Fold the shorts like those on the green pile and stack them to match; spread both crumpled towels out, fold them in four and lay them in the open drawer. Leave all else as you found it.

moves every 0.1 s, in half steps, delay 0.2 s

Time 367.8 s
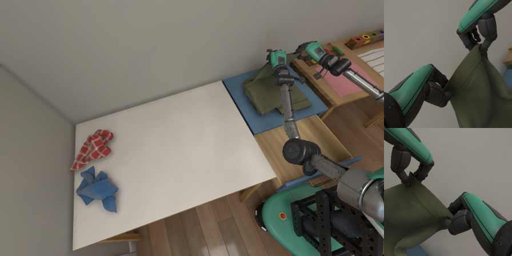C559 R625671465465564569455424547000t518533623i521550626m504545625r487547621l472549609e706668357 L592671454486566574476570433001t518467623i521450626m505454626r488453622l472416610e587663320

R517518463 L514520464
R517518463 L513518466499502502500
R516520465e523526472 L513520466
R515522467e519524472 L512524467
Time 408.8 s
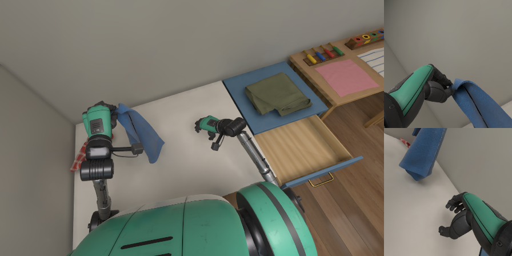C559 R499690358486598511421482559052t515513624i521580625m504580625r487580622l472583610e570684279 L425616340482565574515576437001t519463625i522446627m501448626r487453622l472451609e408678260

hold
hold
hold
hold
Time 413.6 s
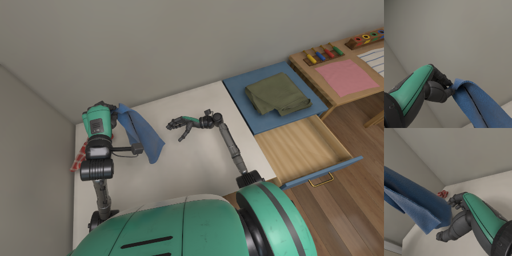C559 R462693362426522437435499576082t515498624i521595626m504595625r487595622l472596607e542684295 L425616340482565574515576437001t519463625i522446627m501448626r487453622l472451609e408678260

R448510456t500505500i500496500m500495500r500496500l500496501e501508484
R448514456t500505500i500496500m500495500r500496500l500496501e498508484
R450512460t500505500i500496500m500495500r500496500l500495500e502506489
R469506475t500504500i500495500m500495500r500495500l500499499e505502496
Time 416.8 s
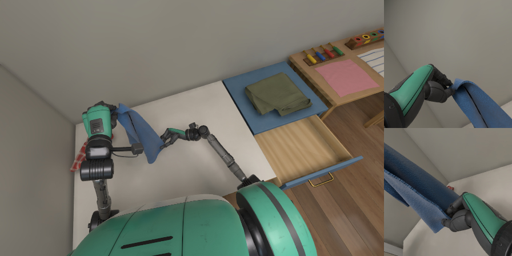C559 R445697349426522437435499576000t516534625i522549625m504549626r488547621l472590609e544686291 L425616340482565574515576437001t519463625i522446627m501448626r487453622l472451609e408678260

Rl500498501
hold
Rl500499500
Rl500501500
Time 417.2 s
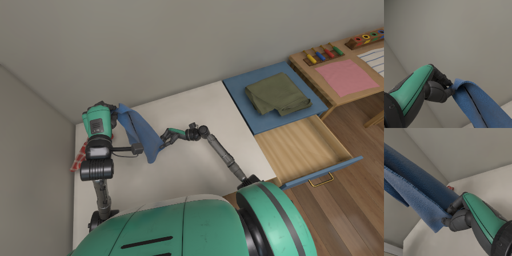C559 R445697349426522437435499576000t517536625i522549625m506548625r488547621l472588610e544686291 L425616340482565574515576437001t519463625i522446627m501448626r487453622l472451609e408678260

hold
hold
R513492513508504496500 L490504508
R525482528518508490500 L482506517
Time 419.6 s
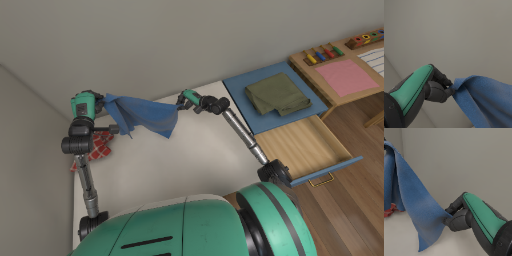C559 R470665384434575506458456579000t517536625i522549625m505548626r488547621l472588610e563675302 L403625361487568572513573433001t519463625i522446627m501448626r487453622l472451609e401676257

R509450527523512491500 L478508519
R504448527523512491500 L478506519498502499500
R497448522521510490500 L478506519
R491448521521510490500 L480508520
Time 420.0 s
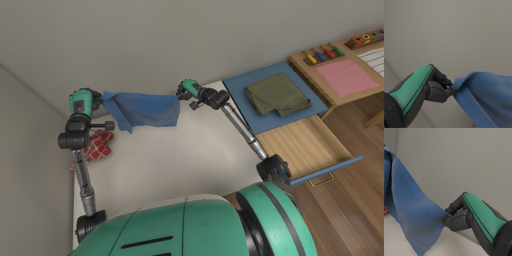C559 R472655390440577523460447575000t517536625i522549625m505548626r488547621l472588610e562672306 L399626366487569571512573432001t519463625i522446627m501448626r487453622l472451609e399674258

R487450520524510489500 L480508520500502500500
R487450520524510489500 L478508519498502499500
R487448520523512491500 L478506519
R487448520523512491500 L479508517
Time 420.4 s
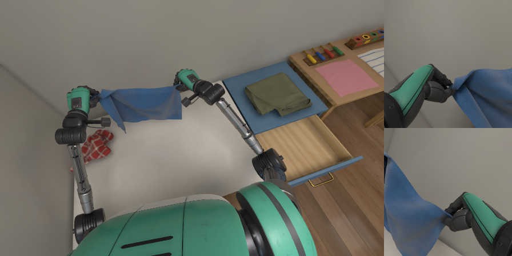C559 R471644396449576540461438568000t517536625i522549625m505548626r488547621l472588610e558669311 L394628370488569571511572431001t519463625i522446627m501448626r487453622l472451609e398673259

R487450520523510491500 L479508517499502502500
R488454518521510490500 L479506517
R493470510513506494500 L488502511
L495502504500500500500
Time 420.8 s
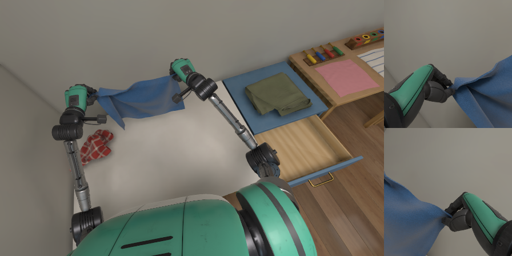C559 R468633401458572556461431561000t517536625i522549625m505548626r488547621l472588610e552666315 L389630374489570570510571430001t519463625i522446627m501448626r487453622l472451609e397671260

hold
L503498499
hold
hold
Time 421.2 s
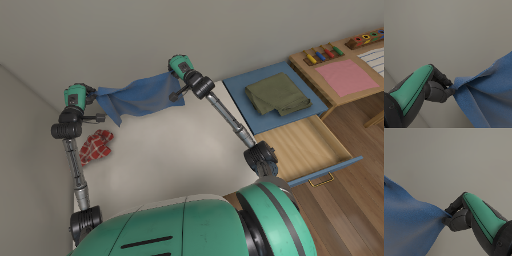C559 R468631402460570559461429559000t517536625i522549625m505548626r488547621l472588610e550664317 L388631375489570570510571430001t519463625i522446627m501449626r487453622l472451609e396670261

hold
hold
hold
hold
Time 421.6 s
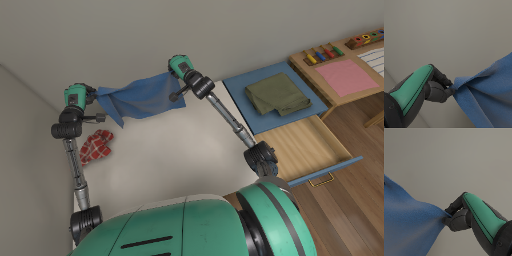C559 R468631402460570559461429559000t517536625i522549625m505548626r488547621l472588610e550665317 L388631375489570570511571430001t519463625i522446627m501448626r487453622l472451609e396670261

hold
hold
hold
hold
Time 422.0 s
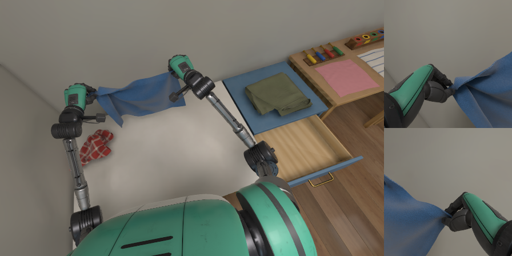C559 R468631402460570559461429559000t517536625i522549625m505548626r488547621l472588610e550665317 L388631375489570570510571430001t519463625i522446627m501449626r487453622l472451609e396670261

hold
hold
hold
hold
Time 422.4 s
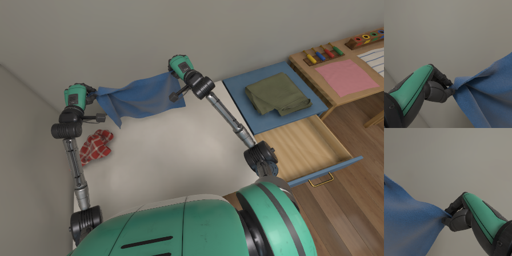C559 R468631402460570559461429559000t517536625i522549625m505548626r488547621l472588610e550665317 L388631375489570570510571430001t519463625i522446627m501448626r487453622l472451609e396670261

hold
hold
hold
hold
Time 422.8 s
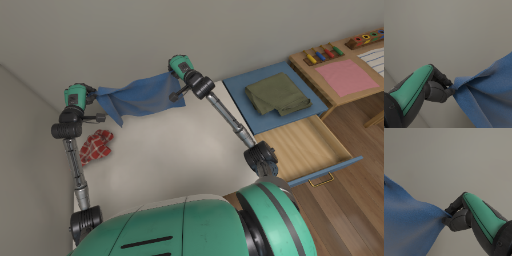C559 R468631402460570559461429559000t517536625i522549625m505548626r488547621l472588610e550665317 L388631375489570570510571430001t519463625i522446627m501449626r487453622l472451609e396670261

hold
hold
hold
hold
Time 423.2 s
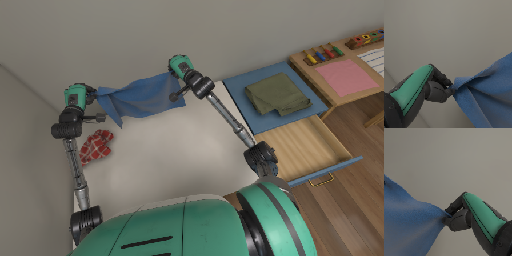C559 R468631402460570559461429559000t517536625i522549625m505548626r488547621l472588610e550665317 L388631375489570570510571430001t519463625i522446627m501448626r487453622l472451609e396670261

hold
hold
hold
hold
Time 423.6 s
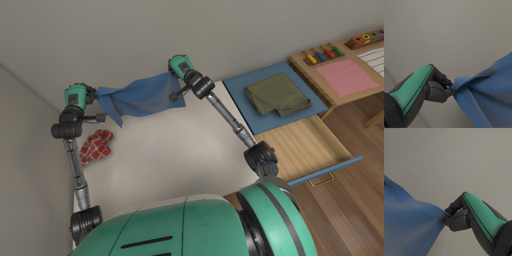C559 R468631402460570559461429559000t517536625i522549625m505548626r488547621l472588610e550665317 L388631375489570570510571430001t519463625i522446627m501448626r487453622l472451609e396670261

hold
hold
hold
hold
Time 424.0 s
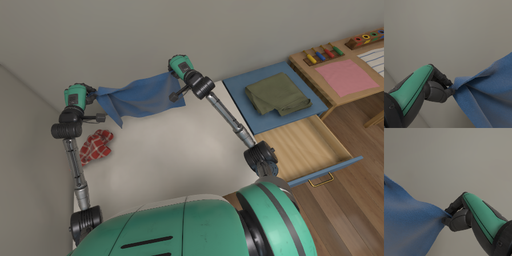C559 R468631402460570559461429559000t517536625i522549625m505548626r488547621l472588610e550665317 L388631375489570570510571430001t519463625i522446627m501448626r487453622l472451609e396670261

hold
hold
hold
hold
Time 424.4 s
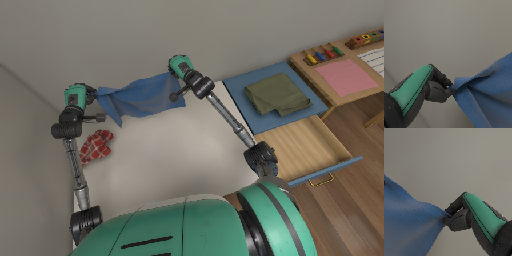C559 R468631402460570559461429559000t517536625i522549625m505548626r488547621l472588610e550665317 L388631375489570570510571430001t519463625i522446627m501448626r487453622l472451609e396670261

hold
hold
hold
hold
hold
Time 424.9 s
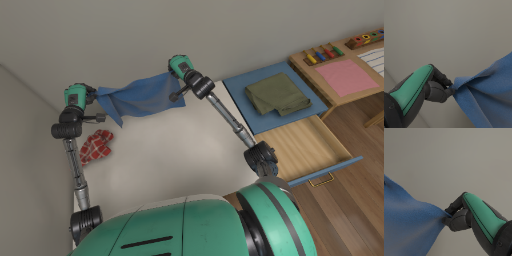C559 R468631402460570559461429559000t517536625i522549625m505548626r488547621l472588610e550665317 L388631375489570570510571430001t519463625i522446627m501448626r487453622l472451609e396670261

hold
hold
R496518517 L491516513
R491536535 L480534530
R490544544 L475544538
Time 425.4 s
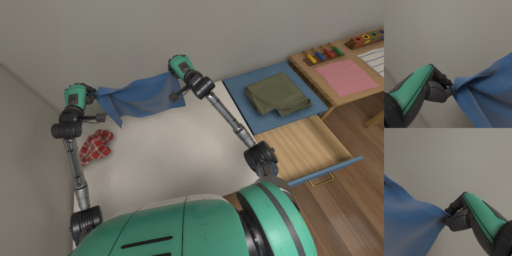C559 R468631402460570559461429559000t517536625i522549625m505548626r488547621l472588610e550665317 L388631376489570570510571430001t519463625i522446627m501448626r487453622l472451609e396670261

R490542544 L475542538
R491542542501500498500 L477542535
R494540534 L480540530
R500542512 L491542511
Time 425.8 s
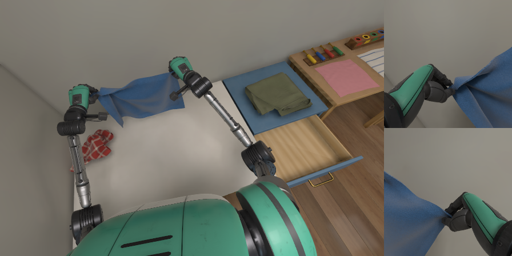C559 R466640412461571559461429559000t517536625i522549625m505548626r488547621l472588610e548665317 L383640384489571570510571430001t519463625i522446627m501448626r487453622l472451609e397669262

R505544489 L502544489
R508544477 L508544477500500500500
R509544475 L509544475
R510544471 L510544471
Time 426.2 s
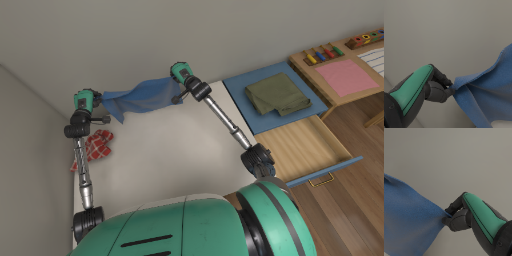C559 R466650413461571559461429559000t517536625i522549625m505548626r488547621l472588610e547667315 L382650385489571570510571430001t519463625i522446627m501448626r487453622l472451609e397671260

R513544466 L511544464
R512542463 L512542463
R514542461 L514542461
R514542461 L514544461
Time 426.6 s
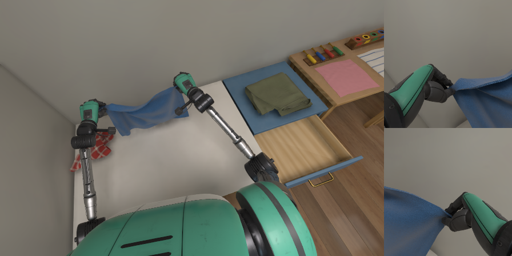C559 R468660407461571559461429559000t517536625i522549625m505548626r488547621l472588610e551673308 L384659378489571570511571430001t519463625i522446627m501448626r487453622l472451609e399677252

R514544461 L512544463
R512544463 L512544463
R512544463 L512544463
R512542463 L514542464
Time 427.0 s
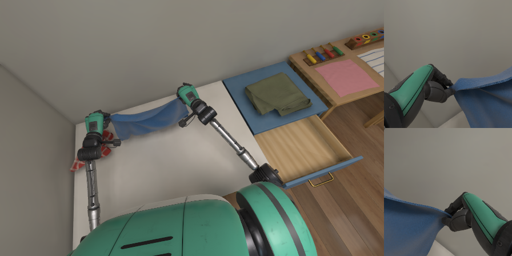C559 R471669398461570559461429559000t517536625i522549625m505548626r488547621l472588610e555679300 L387669370489570570511571430001t519463625i522446627m501448626r487453622l472451609e401683242

R514542461499500502500 L514542464
R515540459 L515542459
R514540457498500499500 L516540458498500499500
R514538457 L517538456496500499500
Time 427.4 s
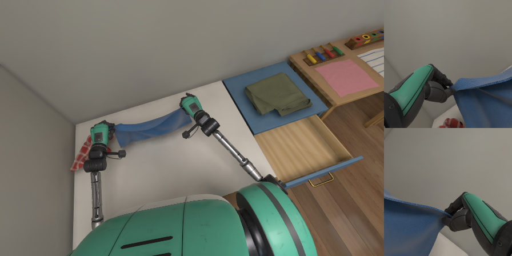C559 R474678390461570559461429559000t517536625i522549625m505548626r488547621l472588610e559684290 L389678362489571570511571430001t519463625i522446627m501448626r487453622l472451609e404686232

R514538457497500498500 L516536458
R516538458 L514538457
R516538458 L514538457498500499500
R515538455498500499500 L517538456
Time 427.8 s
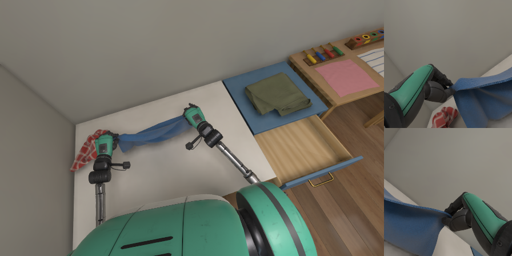C559 R477687381462572558460431560000t517536625i522549625m505548626r488547621l472588610e562687280 L393686353489572569511570429001t519463625i522446627m501449626r487453622l472451609e408689222

R515538455 L517538456496502499500
R514536457498498499500 L514538457
R514536457497500498500 L514538457497500501500
R516538458 L516538458
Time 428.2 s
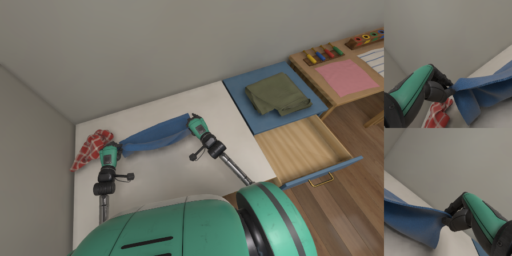C559 R480695371462573557460431561000t517536625i522549625m505548626r488547621l472588610e565689269 L396695343490573567511568428001t519463625i522446627m501449626r487453622l472451609e412689211

R515538455498500499500 L516536458498500499500
R516534453497498498500 L516534453496500499500
R516530453497500498500 L517532452494500498500
R517528452497500498500 L517528452496500499500
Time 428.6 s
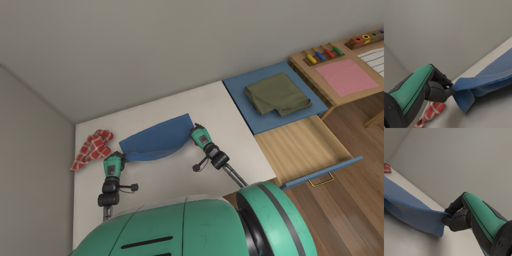C559 R483703362463574556459433562000t517536625i522549625m505548626r488547621l472588610e567689258 L399703334490574566511567427001t519463625i522446627m501449626r487453622l472451609e416688201

R516528451497500498500 L517528452496500499500
R516528451495500497500 L517528452496500499500
R517528452495500497500 L517528452496500499500
R517528452497500498500 L516528453496500499500
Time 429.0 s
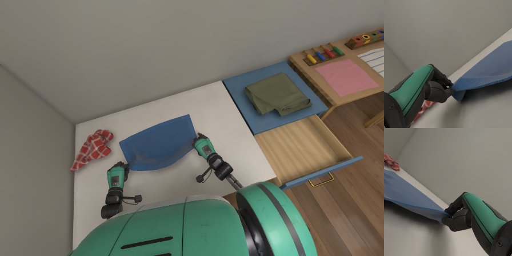C559 R487710351464576554458435564000t517536625i522549625m505548626r488547621l472588610e569687247 L403709323490576564512565424001t519463625i522446627m501449626r487453622l472451609e420685191

R516526453497500498500 L516528453494502498500
R515520455495500497500 L516522453494502498500
R514514457495500497500 L516514458496500499500
R514512457497500498500 L515510459496500499500
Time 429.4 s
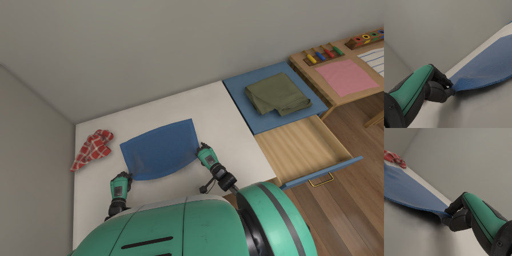C559 R490716341466579551457438566000t517536625i522549625m505548626r488547621l472588610e570683237 L406715312491579561511562422001t519463625i522446627m501449626r487453622l472451609e423680182

R516512458497500498500 L515512459494500498500
R515512459495500497500 L516512458
R512510463 L514512461496500499500
R508506477 L508508477
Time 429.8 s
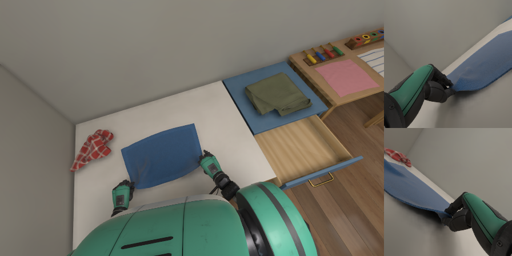C559 R493718332467581549455441567000t517536625i522549625m505548626r488547621l472588610e572679228 L409718303491581558512559420001t519463625i522446627m501449626r487453622l472451609e426675175

R503502492498500499500 L503502492
R500500500
hold
hold
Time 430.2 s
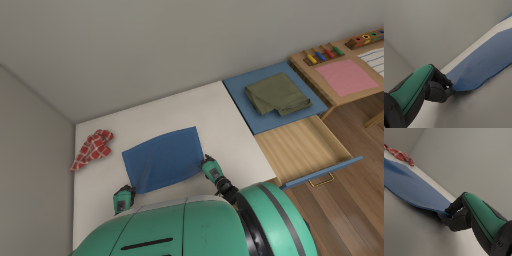C559 R495720327468582548455442568000t517536625i522549625m505548626r488547621l472588610e572676223 L411719299491582557512558419001t519463625i522446627m501449626r487453622l472451609e428672171

hold
R503500499 L494498491498504499500
R506500499498500499500 L488498485497506501500
R507500497497500498500 L485500483497508501500
R507500497497500498500 L483500482497508498500
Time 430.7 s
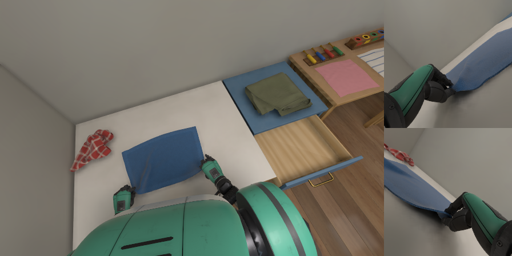C559 R495720327468582548455443568000t517536625i522549625m505548626r488547621l472588610e573676223 L410719298492582557512557419001t519463625i522446627m501449626r487453622l472451609e426671171

R508500498 L483500482496508499500
R508498498498500499500 L485498486497508501500
L492500490
hold
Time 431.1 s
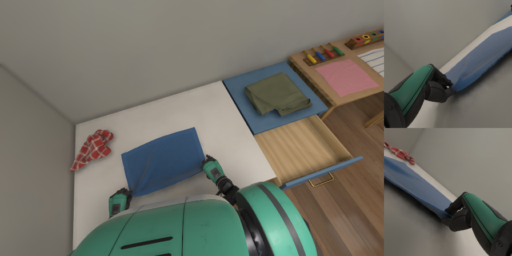C559 R497720327469583546454445569000t517536625i522549625m505548626r488547621l472588610e575675224 L407719294495583555507555417000t519463625i522446627m501449626r487453622l472451609e416665168

hold
hold
Lt502458477
Rt503535482i497481491m500493495r499504501l501500500 Lt501464481i497524489m503509494r500497501l499497501
Rt500513494i499501498m499509499r498513502l501496501 L498498499t497487494i499504497m502494499r500488501l497487502
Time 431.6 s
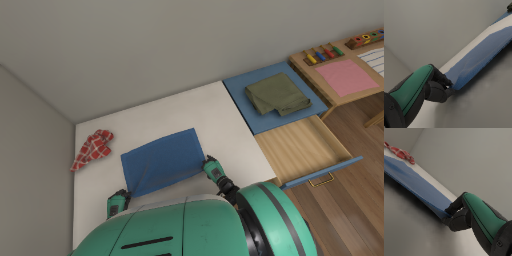C559 R497720326470584546454445570000t517537625i522549625m505548626r488547621l472588610e575674224 L406720293496584555505555416000t520463625i522446627m501449626r487453622l472451609e413663168

Rt498487500i500522501m499524501r499525501l501493500 Lt496513499i499483499m501479500r498471502l499475501
Rt498478500i500525500m499527501r499524501l502489500 Lt495522500i500479499m501480500r499471501l501475499
Rt499474501i499521499m499520500r500516500l501497499 Lt496526501i499480498m502484500r501482499
Rt500487500i499511499m500510499r501505499 Lt498514500i500489499m501489500r502494498l502491499
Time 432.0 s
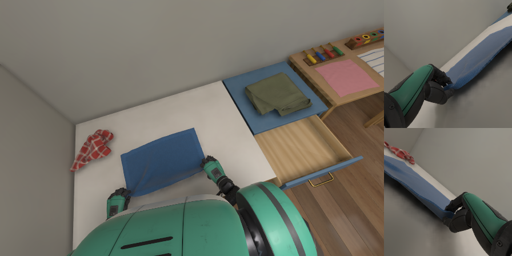C559 R497720327470584546454445570014t516534624i522562626m504564626r486565623l472582611e575674224 L406719293496584555505555416015t517466623i521437626m503436626r486433624l470433611e412663168

Rm500503500r501505499 Lt500504500i500497500m501494500
Rt500501500i500501500r501504499 Lt500499500m500497500r500500499
Li500501500
hold
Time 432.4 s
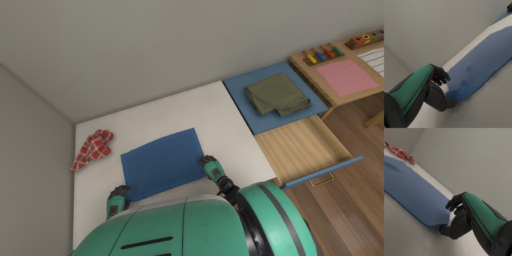C559 R497720327470584546454445570048t515515624i521578625m504578625r487576622l473580610e575674224 L406719293496584555505555416048t515485624i521421626m504422625r488421622l473420610e412663168

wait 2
R501498498
L498498499
hold
R502500501
R503500499
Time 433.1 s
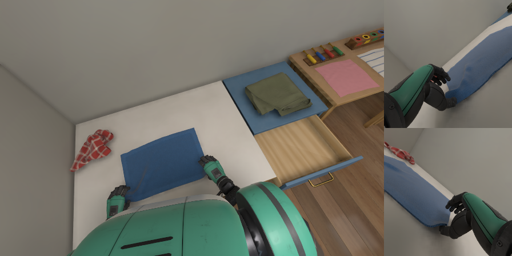C559 R497719326470584546454445570047t515516624i521578625m504578626r487578622l473580610e575674224 L406719293496584555505555416047t515484624i521422625m504422625r487422622l473420610e412663168

L501498498
R500498500
R500498500
R506498494 L497498493
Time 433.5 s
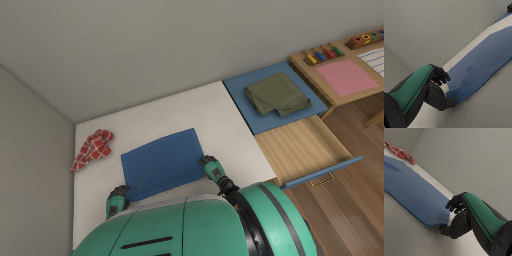C559 R498719326470584546454445570047t515516624i521578625m504578626r487578622l473580610e576674223 L406719293496584555505555416047t515484624i521422625m504422625r487422622l473420610e412662167

R514496485 L497496483
R519494479 L497494476
R519494479 L496494473
R519494479 L495494475
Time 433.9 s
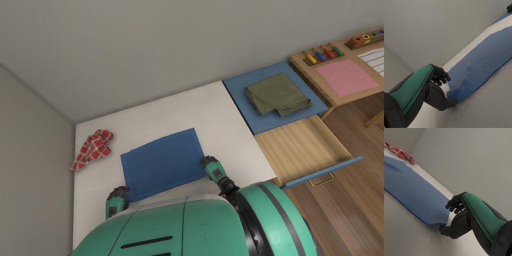C559 R499719325470584546454445570047t515516624i521578625m504578626r487578622l473580610e577672222 L405719291496584555505555416047t515484624i521422625m504422625r487422622l473420610e412661166

R519496479 L497496476
R514482493493502496500 L496482488494498498500
R508460510485508490500e523496520 L492462504482492498500
R505448522480510487500e520510535 L492446516475488498500
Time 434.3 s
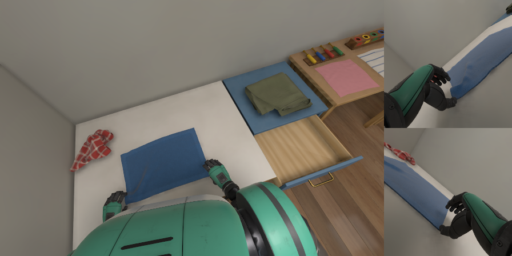C559 R503718320470584546454445570047t515516624i521578625m504578626r487578622l473580610e579667217 L404717285496584555505555416047t515484624i521422625m504422625r487422622l473420610e412655163

R502460518485508490500e512514529 L491442521473488497500
L492460516482492498500
R499496502498502499500 L496482507
L497496501498500499500
